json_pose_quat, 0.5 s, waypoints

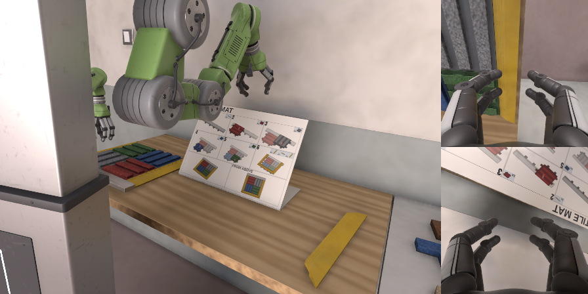R 536 -321 1121, 54 -14 -83, -2 98 -19, 54, tips 18 -35 147, 18 35 147, -18 35 146, -18 -35 147. L 576 348 849, -2 -7 -100, 34 94 -8, 42, tips 18 29 147, 18 -29 146, -18 -30 147, -18 29 146. Base. Camera -478 -439 1227, 93 21 -31, 24 -97 6
{"right": {"position": [0.536, -0.321, 1.121], "rotation": [0.282, -0.039, 0.955, -0.087], "gripper": 0.054, "thumb": [0.018, -0.035, 0.147], "index": [0.018, 0.035, 0.147], "middle": [-0.018, 0.035, 0.146], "ring": [-0.018, -0.035, 0.147]}, "left": {"position": [0.576, 0.348, 0.849], "rotation": [0.006, -0.171, -0.985, 0.037], "gripper": 0.042, "thumb": [0.018, 0.029, 0.147], "index": [0.018, -0.029, 0.146], "middle": [-0.018, -0.030, 0.147], "ring": [-0.018, 0.029, 0.146]}, "base": [0.000, 0.000, 0.000]}

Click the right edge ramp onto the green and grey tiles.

{"right": {"rotation": [0.282, -0.038, 0.955, -0.086], "index": [0.018, 0.034, 0.147]}, "left": {"position": [0.578, 0.351, 0.844], "rotation": [0.005, -0.174, -0.984, 0.027], "gripper": 0.043, "index": [0.018, -0.030, 0.146], "middle": [-0.018, -0.029, 0.146], "ring": [-0.018, 0.029, 0.147]}}
